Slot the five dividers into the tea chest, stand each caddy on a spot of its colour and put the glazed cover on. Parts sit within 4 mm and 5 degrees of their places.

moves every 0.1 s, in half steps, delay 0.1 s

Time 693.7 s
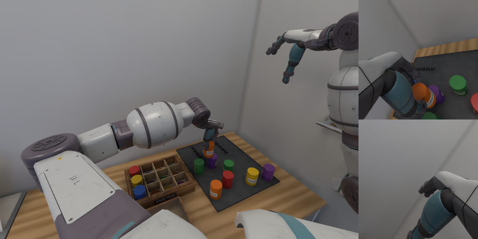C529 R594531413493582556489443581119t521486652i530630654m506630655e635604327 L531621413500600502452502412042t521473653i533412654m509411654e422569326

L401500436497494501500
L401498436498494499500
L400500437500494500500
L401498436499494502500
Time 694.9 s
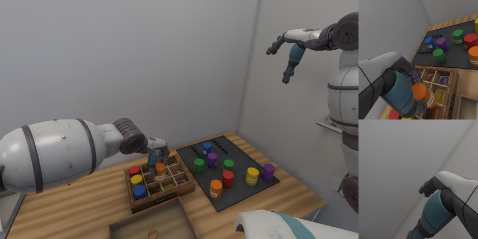C529 R594531412493582556489443581119t521486652i530630654m506630655e635604326 L475621375500600501463501407042t521473653i533412654m509411654e396539264

L484504491
hold
L500500500
hold
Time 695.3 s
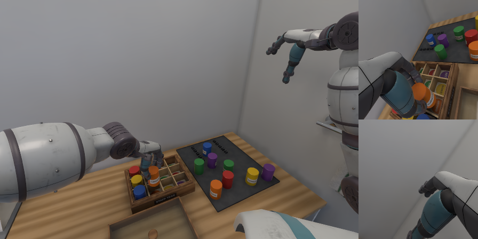C529 R594531413493582556489443582119t521486652i530630654m506630655e635604327 L470622373500600501463501407042t521473653i533412654m509411654e396536259

hold
L500520500
L497542501
L497564501
L497572501t500488498i500506499m499505499
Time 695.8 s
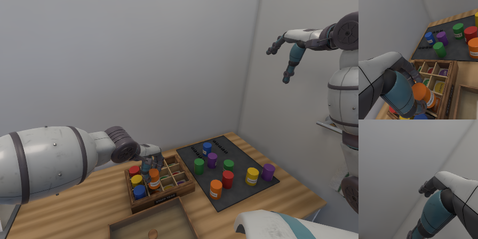C529 R594531412493582556489443581119t521486652i530630654m506630655e635604327 L470627373500600501463501407042t521473653i533412654m509411654e396537260

L501570498t500496500i500502500m500502500
L501560498t500501500i500499500m501500500
L501544498m500499500
L500530500i500499500
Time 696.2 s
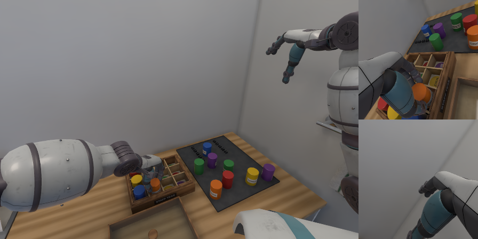C529 R594531413493582556489443582119t521486652i530630654m506630655e635604327 L470640373500600501463501407045t521475653i534411654m510410654e396539265

L500514500t501500500i500499500m500499500
Lt500503500i500497500m500497500
Lt500505500i499495500m500496500
Lt500504500
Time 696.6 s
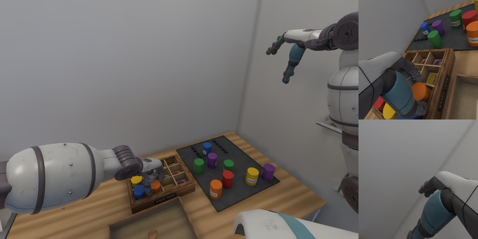C529 R594531413493582556489443581119t521486652i530630654m506630655e635604327 L470643373500600501463501407049t521477653i534408654m509407654e396540267

Li500498500
L500490500m500499500e498504492
L500470500i501499500
L504456505i500499500m500499500
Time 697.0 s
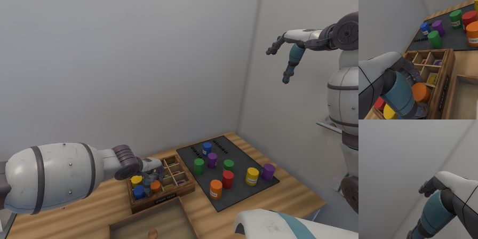C529 R594531413493582556489443582119t521486652i530630654m506630655e635604326 L470642373500600501463501407054t521480653i533405655m509405654e396540266

L516454511i500499500
L539466524498502499500
L568480542498504499500
L587494558500506500500
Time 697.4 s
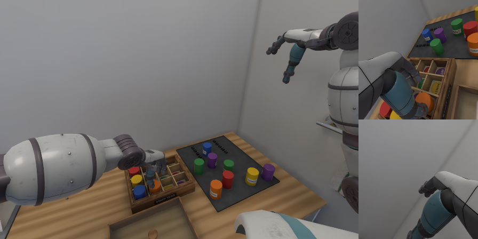C529 R594531412493582557489443581119t521486652i530630654m506630655e635604326 L475634376500600501463501407055t521480653i534404655m509404654e396540267

L597500564500506500500
L599500564500506500500
L602500564500506500500
L602500564502508501500
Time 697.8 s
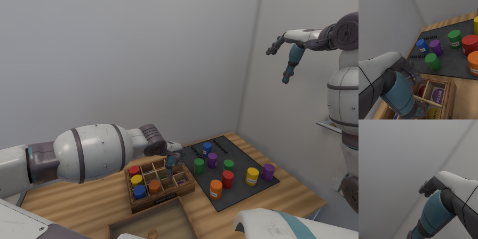C529 R594531413493582556489443582119t521486652i530630654m506630655e635604326 L494633388500600500459500409055t521480653i534404655m509404654e400551286

L602500564502508501500
L601500565502506501500e554550601
L601500565500506500500e561542600
L601500565503506499500
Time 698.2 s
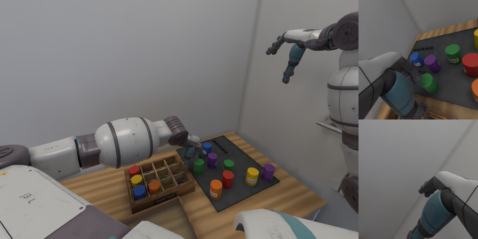C529 R594531413493582556489443582119t521486652i530630654m506630655e635603326 L514634402500600500455500411055t521480653i534404655m509404654e409562307

L600500563503506499500
L592502556503506499500
L582504550
L559510538500504500500
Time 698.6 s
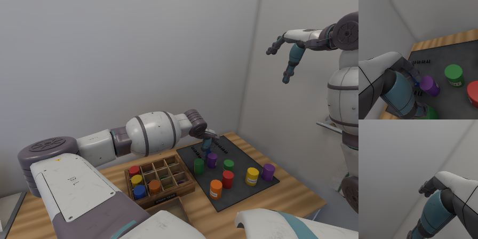C529 R594531413493582556489443582119t521486652i530630654m506630655e635603326 L533634414500600500451501413055t521480653i534404655m509404654e422570326

L539516524
L518516512
L504510505503500499500
L500502500
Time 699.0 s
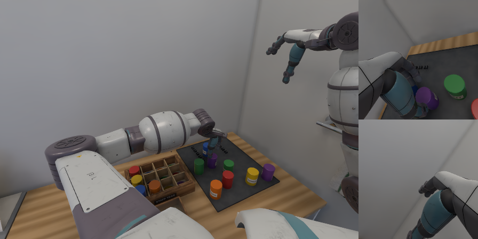C529 R594531413493582556489443582119t521486652i530630654m506630655e635603326 L540636419500600500450500414055t521480653i534404655m509404654e430574334

hold
hold
L500518500e498500499
L500534500t500498500i500502500m500502500e502504501
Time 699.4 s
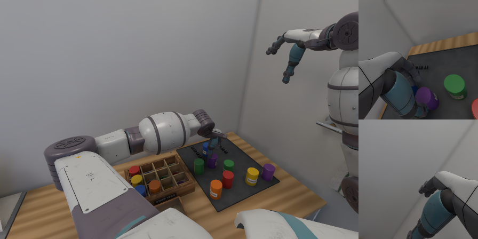C529 R594531412493582556489443581119t521486652i530630654m506630655e635603326 L540637419500600501450501414055t521480653i534404655m509404654e430574333

L498540499t500495500i500505500m500505500
L500532500
L500520500t500496500i500505500m500505500
L500510500t500496500i500505500m500505500
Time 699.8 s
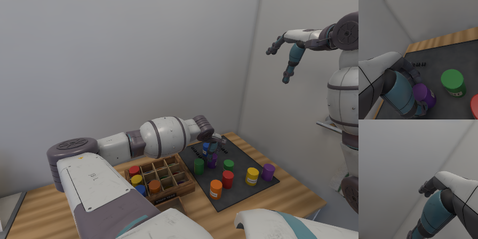C529 R594531413493582556489443582119t521486652i530630654m506630655e635604326 L540644419500600501450501414047t521476653i534409654m509409654e430576333

Lt500501500i500505500m500499500
Lt500498500i500501500m500501500
Lt501491499i500502499m500504499
Lt502485497i499505499m500507498
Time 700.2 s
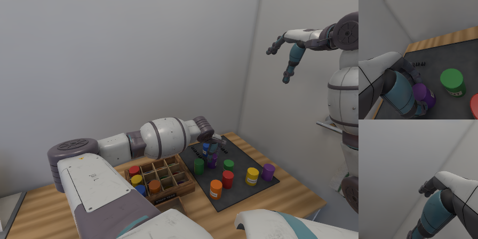C529 R594531412493582556489443581119t521486652i530630654m506630655e635604326 L540644419500600501450501414044t521476653i534411655m509410654e431576333

Lt502484497i499507499m500508498
Lt501484497i499509499m499509498
L500500500
L500486500
L500466500i499508498
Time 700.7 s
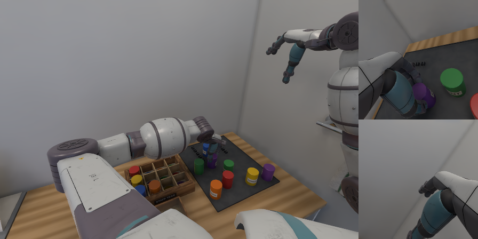C529 R594531412493582556489443581119t521486652i530630654m506630655e635604326 L540644419500600501450501414041t522473653i534412655m509411654e431576333

L498434499
L495406497
L477396492e477456487
L449408481499498502500
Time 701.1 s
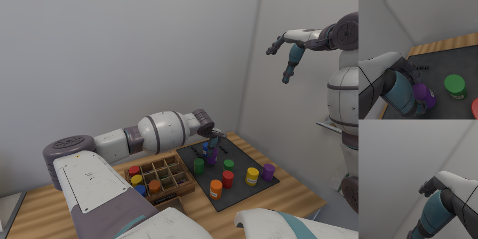C529 R594531413493582556489443582119t521486652i530630654m506630655e635604326 L540633418500600501450501414041t522474653i534412654m509412655e429573333

L419434469499494502500
L399462460498494499500
L387484456498494499500
L384496454498494499500
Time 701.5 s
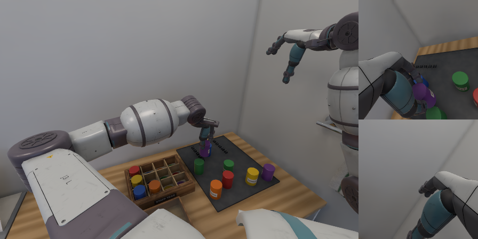C529 R594531413493582556489443581119t521486652i530630654m506630655e635604327 L526619413500600501452501412041t522474653i534412654m509412654e419565323

L386498455500492500500
L385500456499492502500
L386500455499494502500
L386502455498494499500
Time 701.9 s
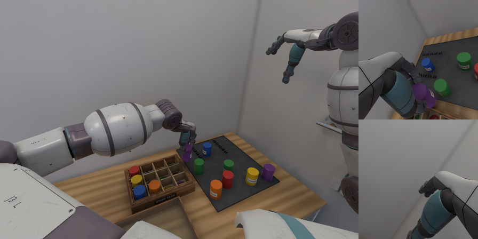C529 R594531413493582556489443581119t521486652i530630654m506630655e635604327 L503618403500600502456501410041t522474653i534412654m509412655e406558302

L384500454498494499500
L384500454498494499500t499484497m500508498
L393502458499494502500e474462403
L406506464499494502500e483470420
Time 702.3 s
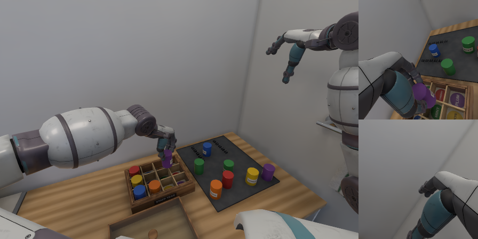C529 R594531413493582556489443581119t521486652i530630654m506630655e635604327 L480618394500600501460501408041t521474653i534412654m509411655e398548281

L431510473e489482441
L453516481498496499500
L477514492
L490510497
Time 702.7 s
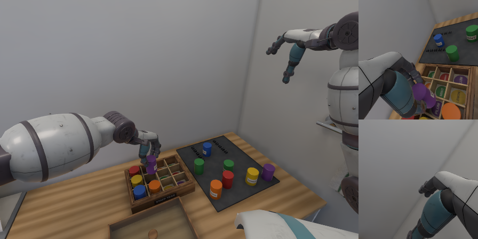C529 R594531412493582556489443581119t521486652i530630654m506630655e635604326 L465621387500600501463501407041t520474653i534412654m509411655e396543267

L498502499499500502500
hold
hold
L502520501
